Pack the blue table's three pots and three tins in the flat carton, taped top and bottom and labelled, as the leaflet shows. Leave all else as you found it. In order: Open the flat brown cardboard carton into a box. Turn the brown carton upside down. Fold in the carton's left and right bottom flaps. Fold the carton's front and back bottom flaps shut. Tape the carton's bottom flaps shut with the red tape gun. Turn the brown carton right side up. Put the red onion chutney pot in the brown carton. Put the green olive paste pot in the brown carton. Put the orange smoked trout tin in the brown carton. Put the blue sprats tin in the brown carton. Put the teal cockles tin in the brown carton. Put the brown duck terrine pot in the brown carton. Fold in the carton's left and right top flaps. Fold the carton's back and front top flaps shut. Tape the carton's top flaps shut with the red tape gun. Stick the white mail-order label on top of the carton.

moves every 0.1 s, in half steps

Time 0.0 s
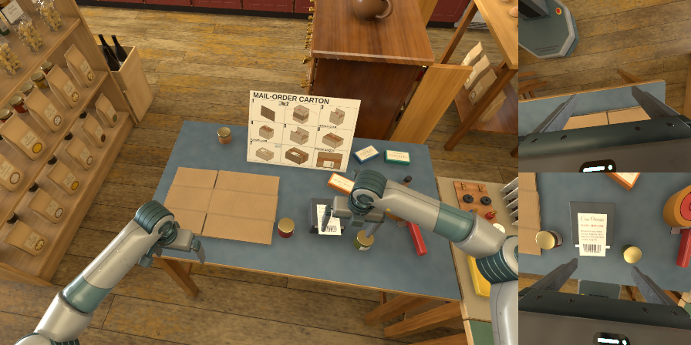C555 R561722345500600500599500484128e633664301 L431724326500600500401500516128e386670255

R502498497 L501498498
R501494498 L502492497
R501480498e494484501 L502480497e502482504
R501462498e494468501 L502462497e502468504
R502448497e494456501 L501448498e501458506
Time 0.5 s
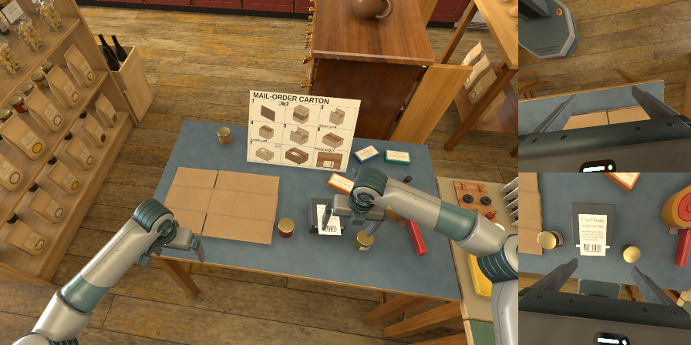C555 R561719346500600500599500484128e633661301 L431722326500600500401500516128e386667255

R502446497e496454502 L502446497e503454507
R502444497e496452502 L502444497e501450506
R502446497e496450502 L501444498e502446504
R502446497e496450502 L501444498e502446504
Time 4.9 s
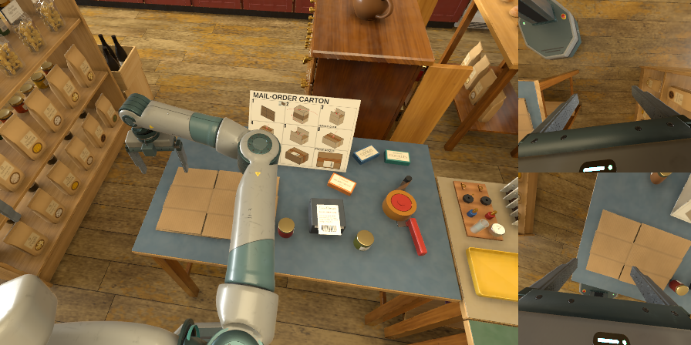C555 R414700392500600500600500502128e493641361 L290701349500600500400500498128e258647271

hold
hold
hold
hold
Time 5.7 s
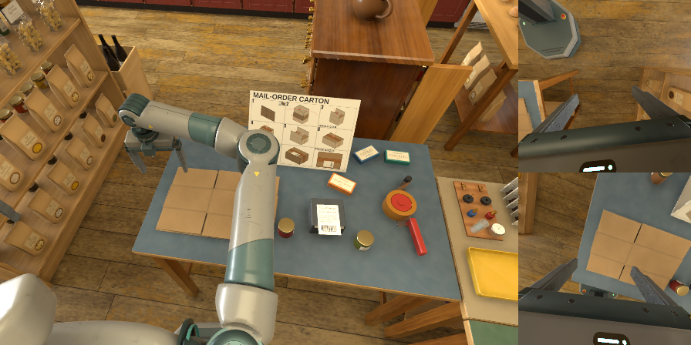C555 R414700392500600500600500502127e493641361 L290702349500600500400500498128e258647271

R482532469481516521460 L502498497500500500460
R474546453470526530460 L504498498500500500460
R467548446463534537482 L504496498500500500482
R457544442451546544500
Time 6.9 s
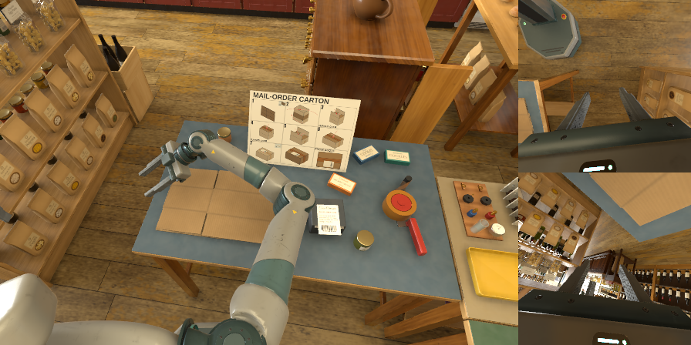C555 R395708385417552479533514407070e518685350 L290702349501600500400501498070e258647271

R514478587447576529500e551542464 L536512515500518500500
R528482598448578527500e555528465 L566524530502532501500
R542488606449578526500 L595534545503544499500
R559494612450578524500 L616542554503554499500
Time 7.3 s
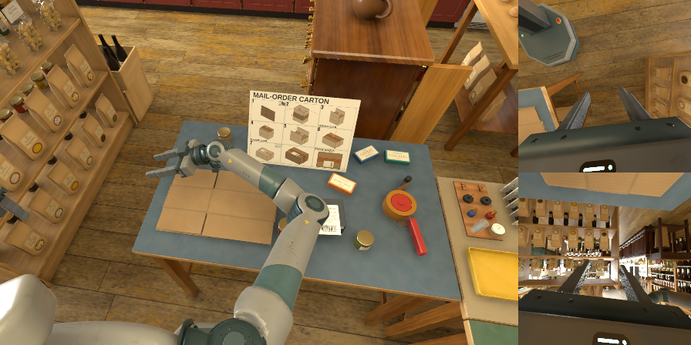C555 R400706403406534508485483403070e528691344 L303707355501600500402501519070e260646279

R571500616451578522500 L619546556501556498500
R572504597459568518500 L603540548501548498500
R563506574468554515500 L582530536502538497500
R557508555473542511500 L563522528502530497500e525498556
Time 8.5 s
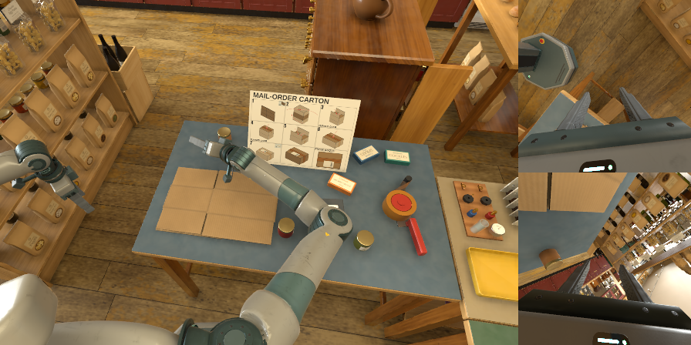C555 R439714437437540566432431476070e543692334 L344724375503600500437502578070e278649316

R656550538451578512500e506552466 L617544555503554499500
R660554517449580511500e509534472 L619546556503556499500
R663558492446582512500e518508481 L622546556504558498500
R659558465444582511500e523492487 L622546556504558498500
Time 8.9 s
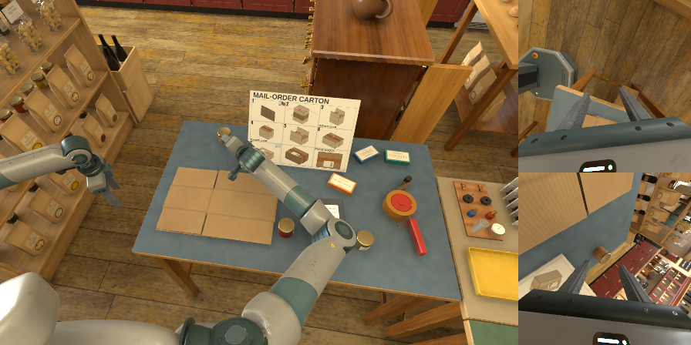C555 R467725439469560574440427533070e545699328 L366732386504600499468502595070e294653333

R651556441442578507500e524486490 L617546555504556498500
R644548416442576504500e520484492 L614544556504556498500
R634542388436576502500e519482493 L614546556502556497500
R624532364433574498500e519476496 L603540548502550497500
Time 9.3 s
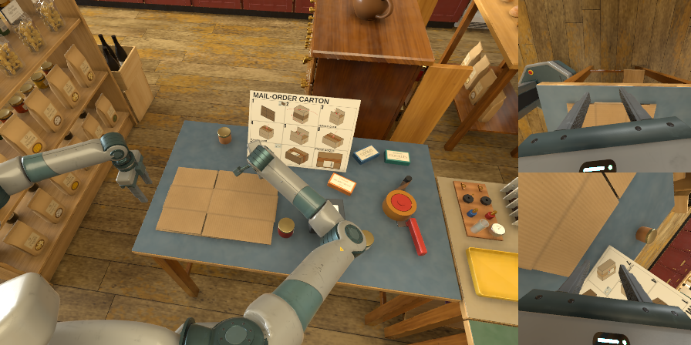C555 R493734424497583555471446579070e551696325 L387741396505600498503501600070e313658346

R607518345435566497500 L572526532503534499500
R588502342436558495500 L536512517503518499500
R568488346441548494500e525452502 L511502505
R552480359447538493500e531434504
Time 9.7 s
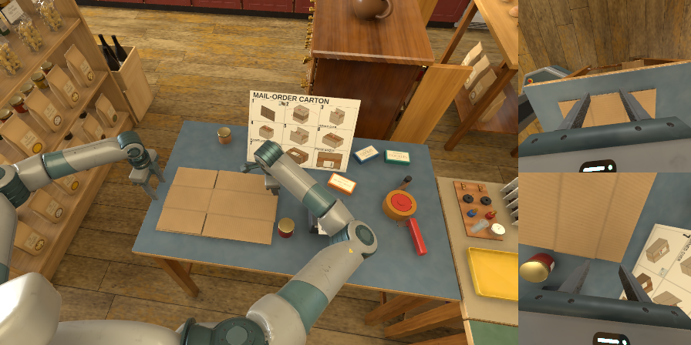C555 R509735397513597520503480598070e556691323 L394744399505600498515501599070e323661351

R540482377454530493500e531428504
R529498404463522494500e523444501
R516524441476512496500e513464502
R506536470e506480502
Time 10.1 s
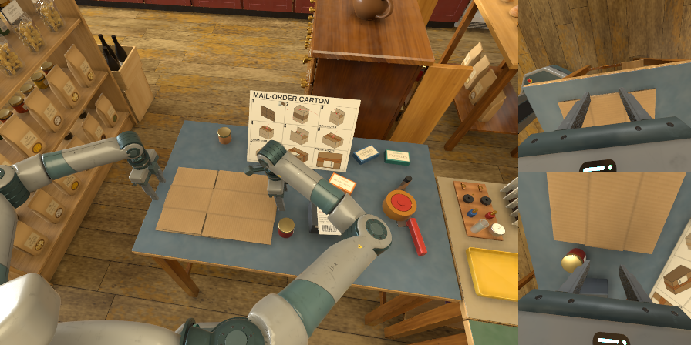C555 R514736382517598499515498599070e561681322 L394744399505600499515500599070e323661351

R501526488
R497508493497500501500
hold
hold
hold
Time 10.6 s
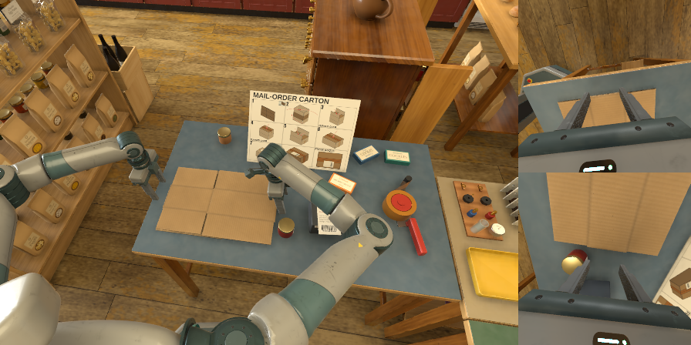C555 R514739381517598497515500599070e562680322 L394744399505600499515500599070e323661351

R498498499
hold
R497496498 L498498496
L496496495
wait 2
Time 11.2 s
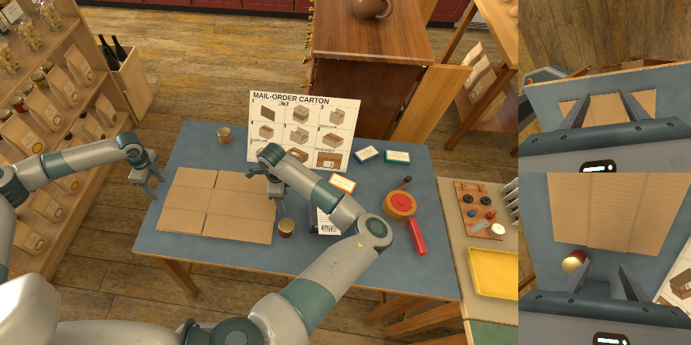C555 R514738381517598497515500599070e562680322 L394744399505600499515500599070e322661350

hold
hold
Re501482506
Re503462509
Re508444510
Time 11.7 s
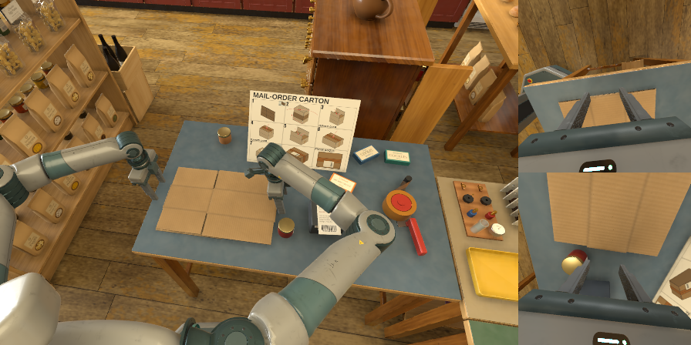C555 R514738381517598497515500599070e562677323 L394744399505600499515500599070e322661350

Re508438510
Re505440511
Re502440511
Re499442512
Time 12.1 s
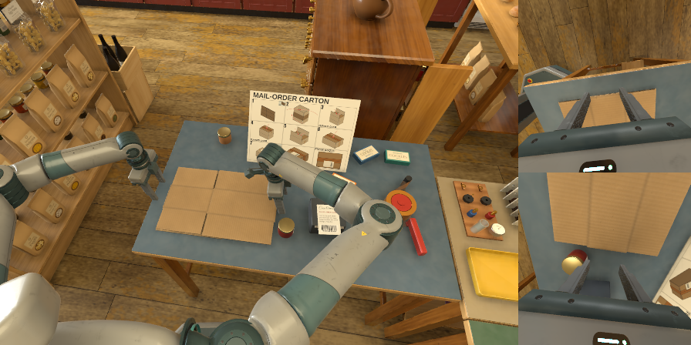C555 R514739381517598497515500599070e564665324 L394744399505600499515500599070e322661350

Re497444512
Re494444513
Re490444515
Re488442514 Le504504501
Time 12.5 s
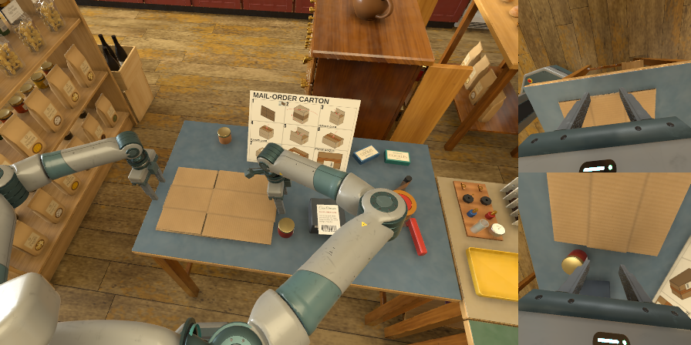C555 R514738381517598497515500599070e564655326 L394743399505600499515500599070e322661350

Re487440513
Re482438517
Re479442517
Re476442518
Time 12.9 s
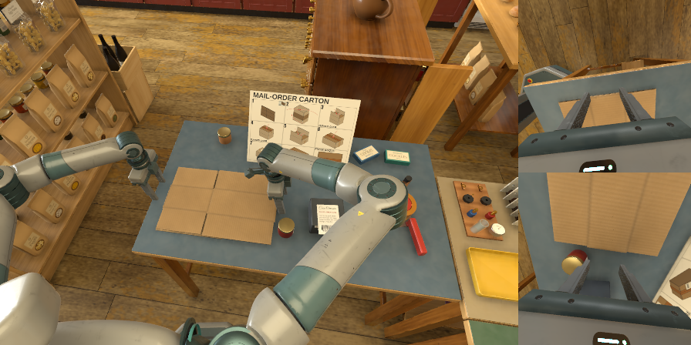C555 R514738381517598497515500599070e561644328 L394744399505600499515500599070e322661350

Re474440516
Re473438515
Re466438518
Re463440519
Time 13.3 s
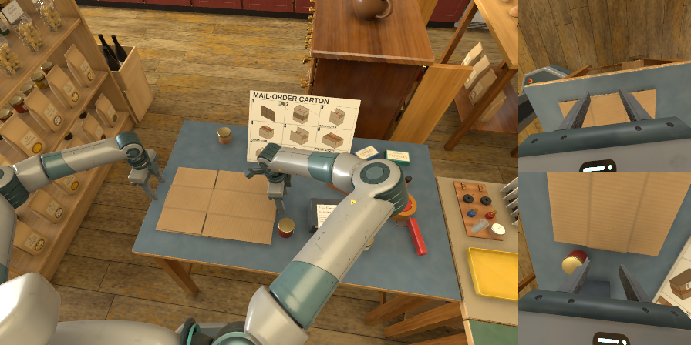C555 R514739381517599497515500599070e557632330 L394744399505600499515500599070e322661350

Re458438520
Re452438521 L498498499
R497496498e453442519
R478490493499492512500e478464504
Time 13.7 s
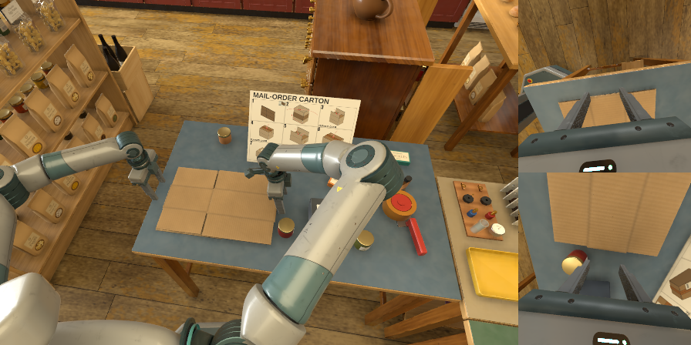C555 R513738381517599497515500599070e550621333 L394744399505600499515500599070e322661350

R454484486498484525500e512488486
R425472476497476539500
R404460467499470552500
R379440457500468565500
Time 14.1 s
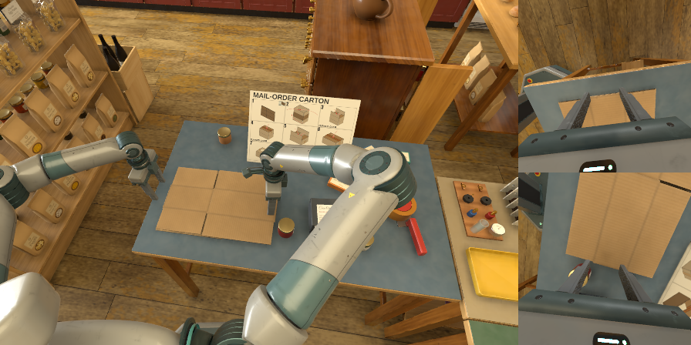C555 R500733377492600497499503600070e555620328 L394744399505600499515500599070e322661350

R363418449499470577500
R359396448503476582500
R364380454504484583500
R373360467508494585500
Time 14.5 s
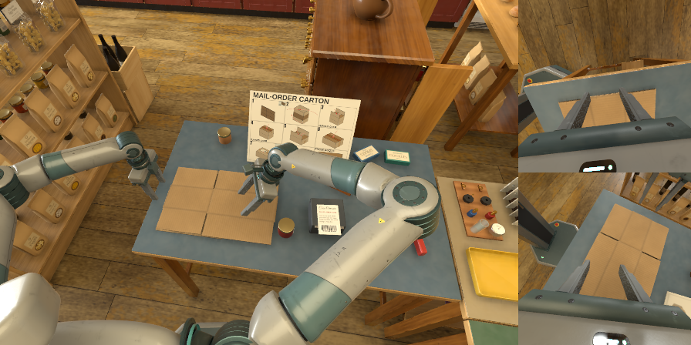C555 R475715369447584495485496599070e568629317 L394744399505600499515500599070e322661350

R383342481508504588500e551564445
R400328505508516588500e545560448
R420322528510526584500
R451326558509540579500
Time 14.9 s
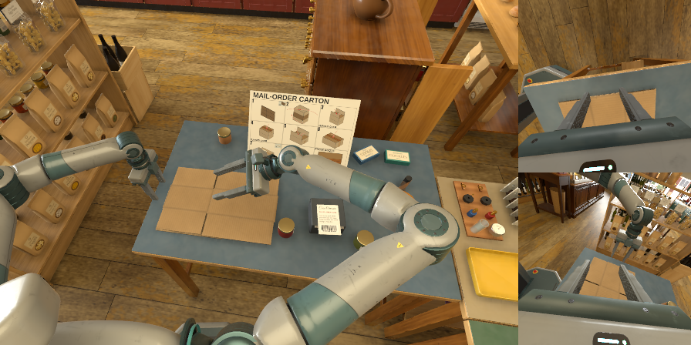C555 R458685371412547508500484599070e576639307 L394744399505600499515500599070e322661350

R478336582508550573500
R512358607505560564500
R538382625500568553500
R567418637495574540500
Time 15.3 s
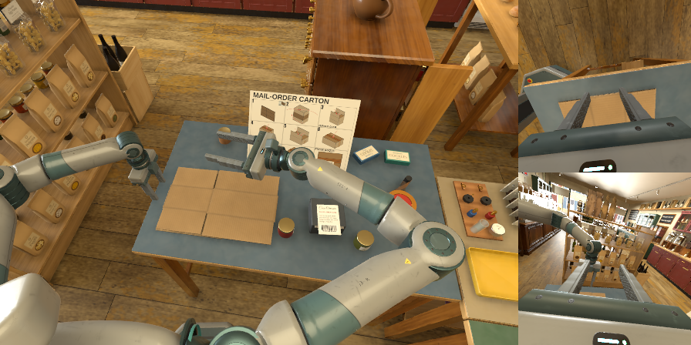C555 R461661391410513543542489590070e580647301 L394744399505600499515500599070e322661350

R588452642489578531500
R603496637482578519500
R614530628474578509500e489458517
R618568607468574498500e482442524
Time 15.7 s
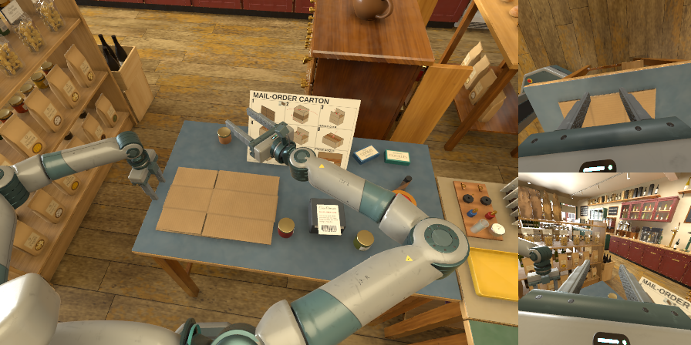C555 R480661415438511578579505562070e580643301 L394744399505600499515500599070e322661350

R619600585460570488500e473428533
R614630556450564478500
R614652529440558471500e451416551
R602668492430550465500e441418559
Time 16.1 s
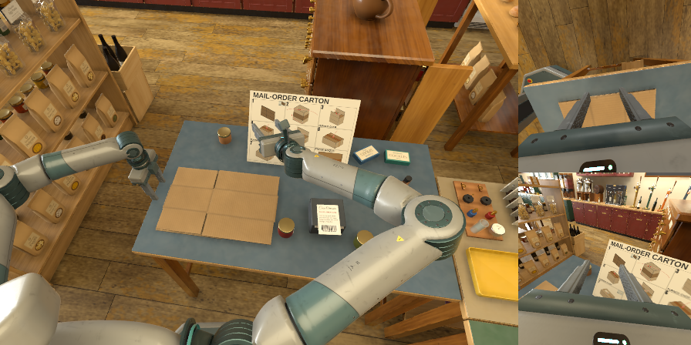C555 R500685425473544586596507526070e575630307 L394744399505600499515500599070e322661350

R590672460425542461500e441440562
R571662427420530461500e449472562
R553652401415520462500e459512561
R532636374411508464500e468540558
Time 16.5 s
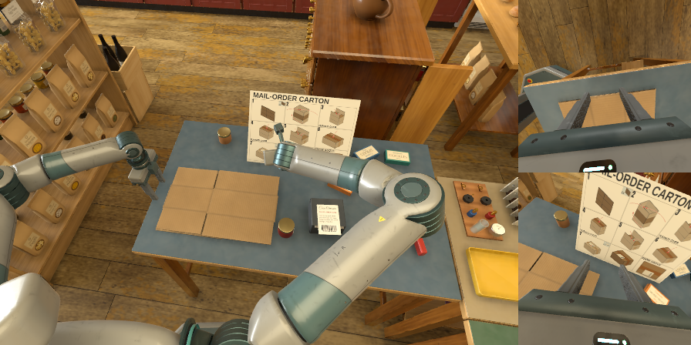C555 R512710415499578562599494509070e567624316 L394744399505600499515500599070e322661350

R517620350404500467500e470558559
R504594344408486472500e466554557
R498564356418472476500
R495540393436456481500
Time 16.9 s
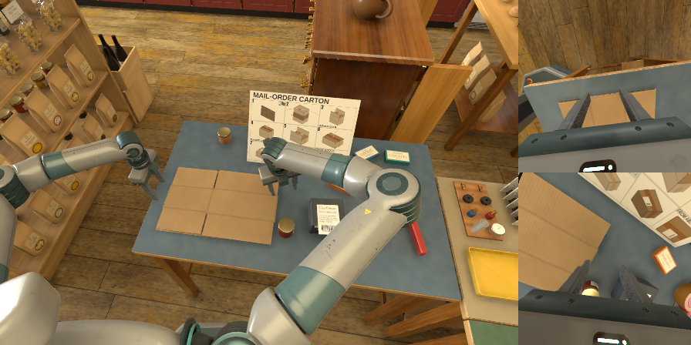C555 R514730386515599509595484526070e563633324 L394744399505600499515500599070e322661350

R495526436457440488500
R496520471472430495500
R498516489481426499500 L499498497
R498514496486430500500e489506512
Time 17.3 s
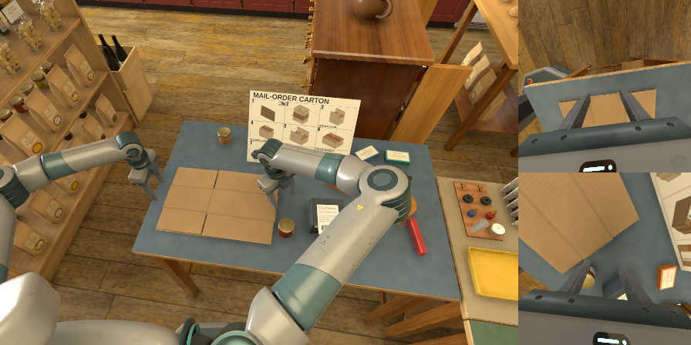C555 R514734381517599498574489566070e560635328 L394744399505600499515500599070e322661350

R498514496487436501500e490504510
R497512498490442500500
R499510497492446502500
R499508497492448502500
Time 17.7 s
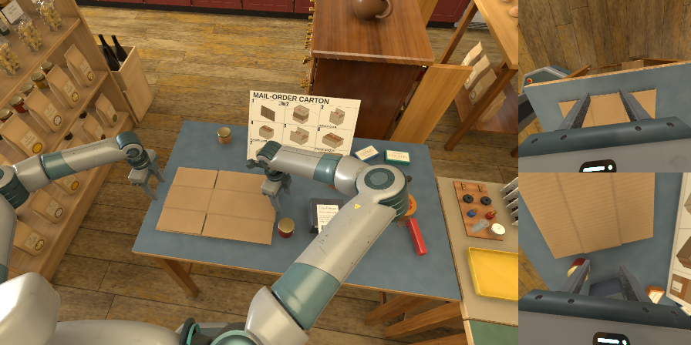C555 R514736381517599497545494589070e559636329 L394744399505600499515500599070e322661350

R501508498492450502500
R499508497492454502500
R499506497494462501500
R499504497496474499500
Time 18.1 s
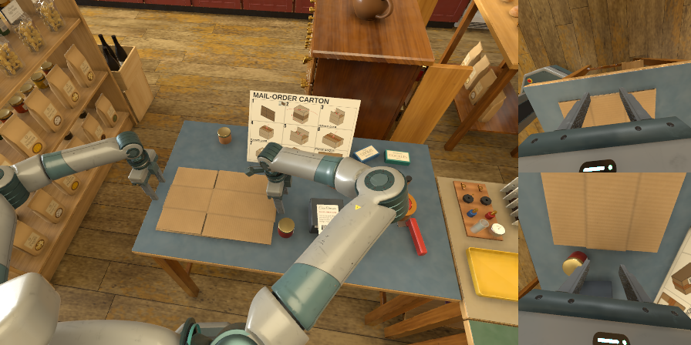C555 R514738381517599497519499598070e559637329 L394744399505600499515500599070e322661350

hold
hold
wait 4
R498496496
hold
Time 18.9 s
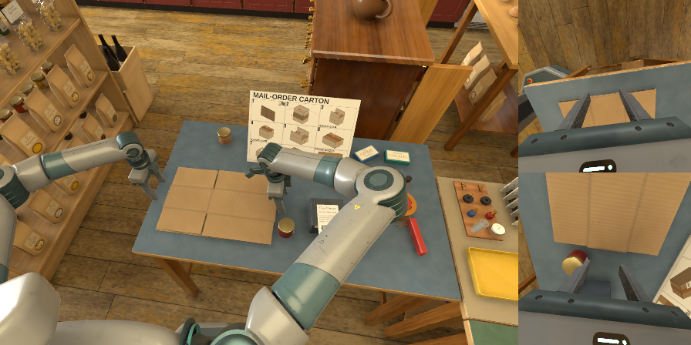C555 R514738381517598497516500599070e559637329 L394744399505600499515500599070e322661350

hold
hold
R497522498500498500500e490508510 L499502497
R497546498 L499512497
R497566498500498500500e493550514 L501534496
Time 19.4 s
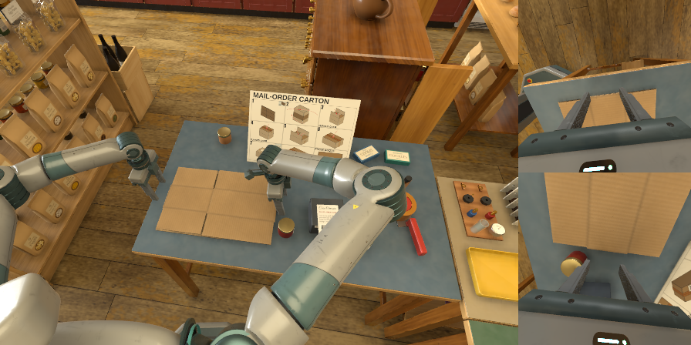C555 R514742381517598497515500599070e558639330 L394744399505600499515500599070e322662350

R497568498e494556513 L502552497
R497554498e496548509 L505550496e513526502
R494534498e490526510 L506538494
R491514499e492512509 L508520496
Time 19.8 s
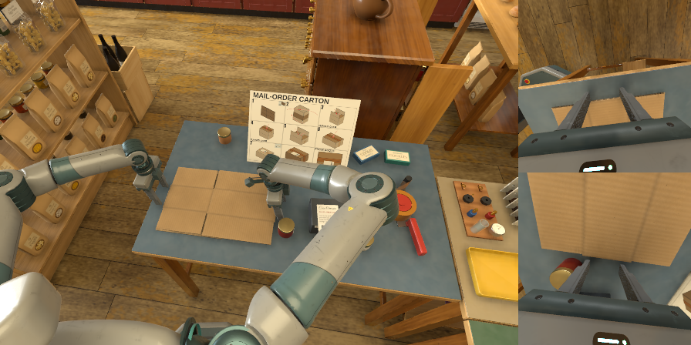C555 R513752381517598497515500599070e558646332 L395753399505600499515501599070e324666350

R487504498 L511512495
R486498500 L509502497
R488498499 L507502497
R493490500 L504500498
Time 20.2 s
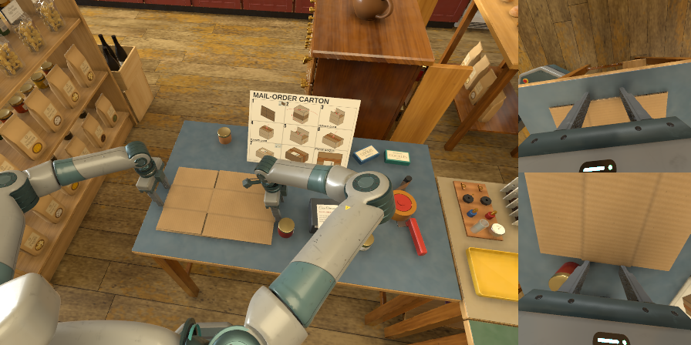C555 R511753381517598497515500599070e557647333 L396755398505600499515500599070e325667351

R491484499 L505500496
R488480499 L508498496
R486480500 L511498495
R483482500 L513498495
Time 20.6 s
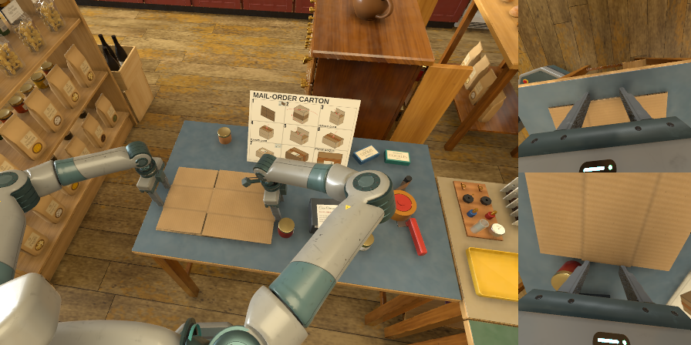C555 R511751381518598497515500599070e556646333 L396755399504600499515500599070e326667351

R480484501 L516498494
R479484503
R477482501
R477472501502500508500
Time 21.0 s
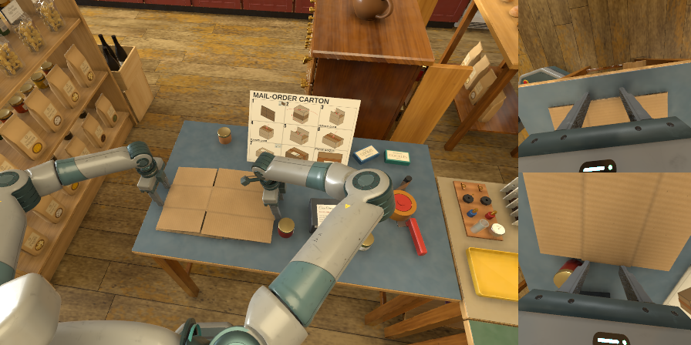C555 R511749381520598497515500599070e556645333 L396755399503600499515500599070e327667351

R477462501 L513498495501500496500
R476452503502500511500 L511498495499500497500
R476448500502500511500 L508500496
R476452500501500513500 L505500496501502498500
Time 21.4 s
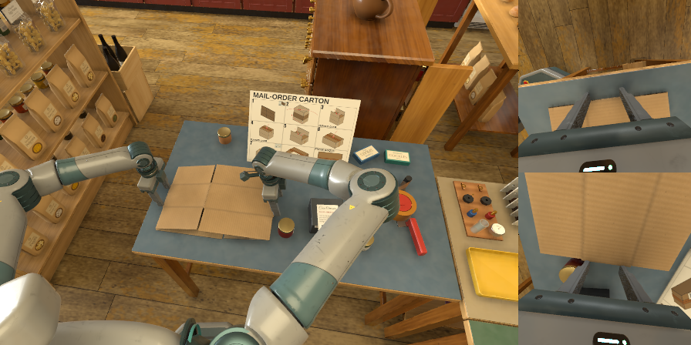C555 R509742381516599497515500599070e558642331 L396755399502600499515500599070e327667351

R478458500502500511500 L502500497
R483474500
R488486499501500506500 L502500497499500497500
hold
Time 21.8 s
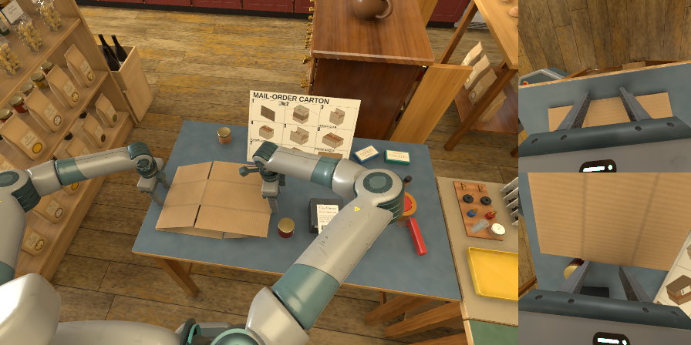C555 R508737381513599498515500599070e559640330 L396755399502600500515500599070e327667351

hold
hold
R491496499501500506500 L502496497
R488494499502500508500 L502492497
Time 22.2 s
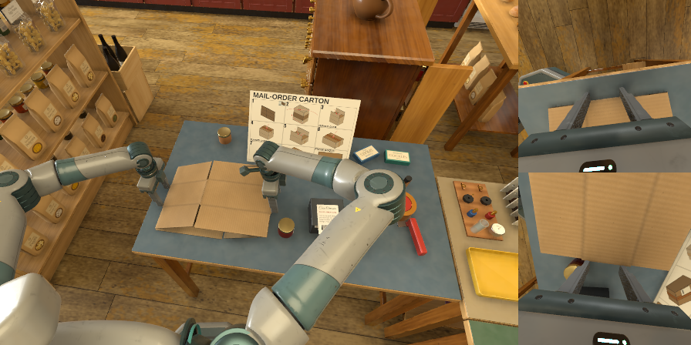C555 R507737381511599498515500599070e559641329 L396755399502600500515500599070e326667351

R480482501503500509500e502490497 L502490497500500500500
R469466503502500511500
R455450506502498511500 L505492496501500503500
R446444509502498511500 L505496496
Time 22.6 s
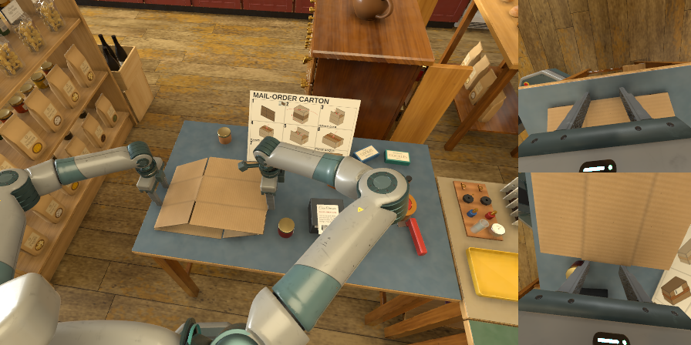C555 R503731382506600499515500599070e560638329 L395754399499600500514500599070e327666351

R435440514502498511500 L505496496499498497500
R424442519502496511500 L505496496498498492500
R416448525500494510500 L509494494498496482500
R409456528502492508500e444480544 L512494493497494469500
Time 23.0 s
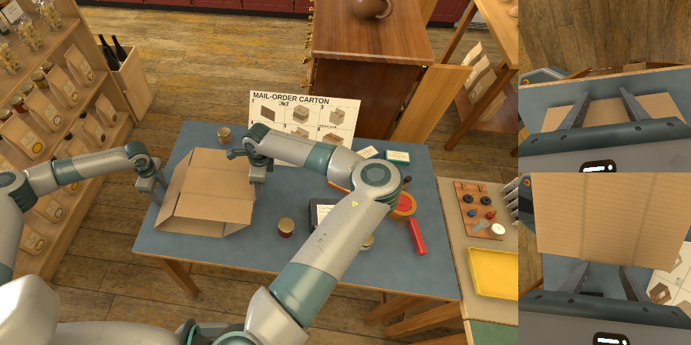C555 R494721385502600500513500599070e555634332 L394754398502600500513500599070e325667351

R407462531501490506500e433478549 L509492494496492459500
R405462530501490503500 L504490493497490454500
R406468528500488500500 L503488492498490453500
R410478526500488500500 L501490491498490453500
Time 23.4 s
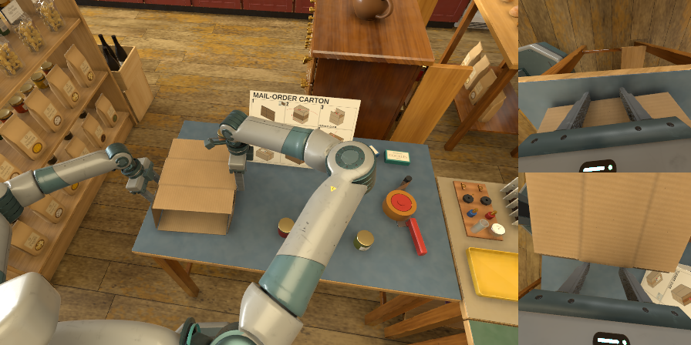C555 R475715392501600500506500600070e543630341 L396753397531595498507500600070e313672344

R418490522502490501500 L500492493498490453500e442540454
R423498518501490503500 L497494493499490456500e448542452
R429502515502492501500 L497494493499492458500
R434506511500492500500 L497494493500492461500
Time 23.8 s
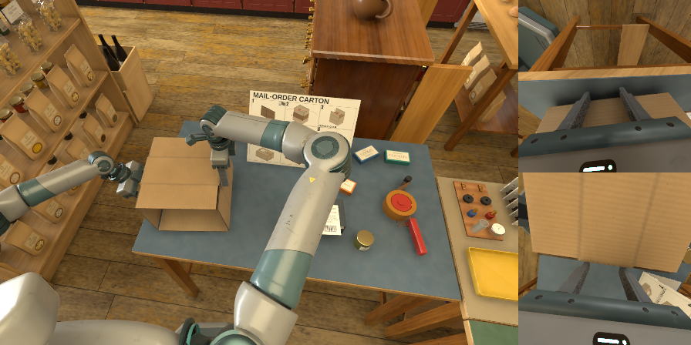C555 R462715396500600500500500600070e532630348 L395752396555583499501500600070e303680335

R437510508e442510528 L496494495501494462500
R440516503502496501500e443510527 L495494497501496462500
R440522500e448512523 L495494497503498461500
R442524500502498501500e445516523 L492496497501498462500
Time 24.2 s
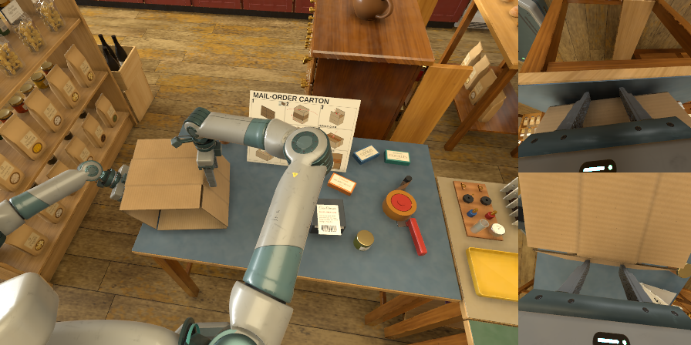C555 R450718397500600500498500600070e522631352 L394752396573568501499500600070e297688327

R446528497 L492496497501498462500
R452528496 L491496499502498465500
R459528496 L489496498501500470500
R466524496 L492496497501500474500
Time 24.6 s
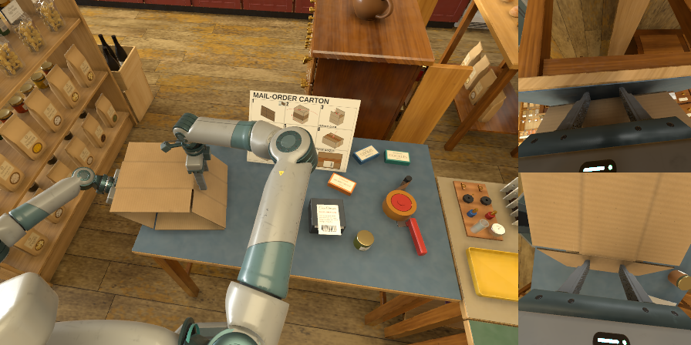C555 R442723397500600500498500600070e514634356 L392752396586552502498500600070e296698321

R479516495
L499496497501498491500
hold
hold
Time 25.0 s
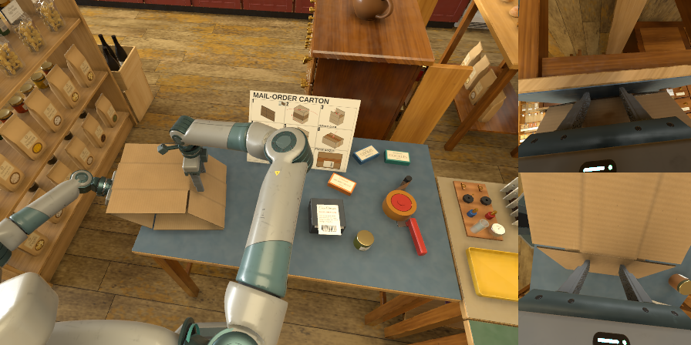C555 R439725397500600500498500600070e512636357 L391751396588546502497500600070e296701319

hold
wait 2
R503500499 L506498499
R506500499
L507496497
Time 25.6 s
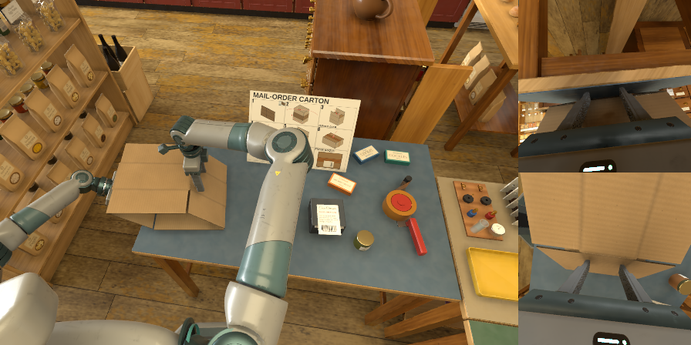C555 R440725397500600500498500600070e512636357 L392751396588547502497500600070e296701319

L504496498
hold
R501498498
hold
R501498498499500504500
R501498498500500514500
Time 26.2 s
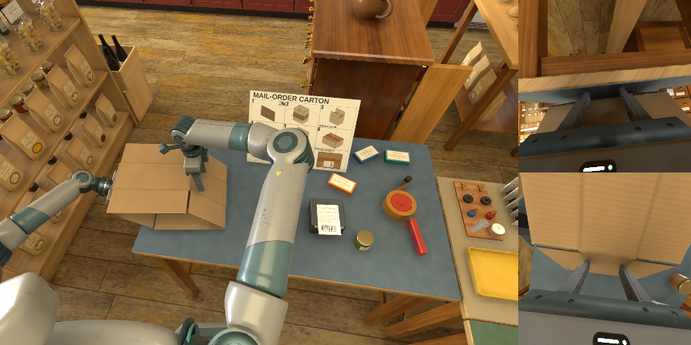C555 R440725397499600500498500600070e512636357 L392751396588547502497500600070e296701319

R501500498499500523500
R501502496499500530500
R501504496499500538500e573538477
R499504497499500548500
